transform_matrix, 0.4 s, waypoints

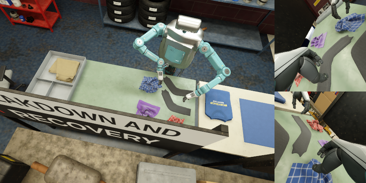R 432 -7 128, 5 2 -100, 87 49 5, 35, tips 15 22 125, 21 72 126, 4 72 125. L 475 323 119, 4 -3 -100, -75 66 -5, 36, tips 15 -21 124, 21 -72 125, 4 -73 125. Base. Camera 1355 161 1585, -42 -19 -89, -49 87 5
right matrix: -0.487 0.872 0.046 0.432 0.873 0.487 0.024 -0.007 -0.001 0.052 -0.999 0.128; gripper: 0.035; thumb: 0.015 0.022 0.125; index: 0.021 0.072 0.126; middle: 0.004 0.072 0.125
left matrix: -0.663 -0.748 0.038 0.475 -0.749 0.662 -0.034 0.323 0.001 -0.051 -0.999 0.119; gripper: 0.036; thumb: 0.015 -0.021 0.124; index: 0.021 -0.072 0.125; middle: 0.004 -0.073 0.125
base: 0.000 0.000 0.000

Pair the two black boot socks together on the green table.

right matrix: -0.615 0.788 0.035 0.443 0.788 0.615 0.027 0.046 0.000 0.044 -0.999 0.103; gripper: 0.037; thumb: 0.015 0.021 0.124; index: 0.021 0.073 0.125; middle: 0.004 0.073 0.125
left matrix: -0.812 -0.583 0.026 0.503 -0.583 0.812 -0.030 0.362 -0.004 -0.039 -0.999 0.096; thumb: 0.015 -0.021 0.125; middle: 0.004 -0.072 0.125
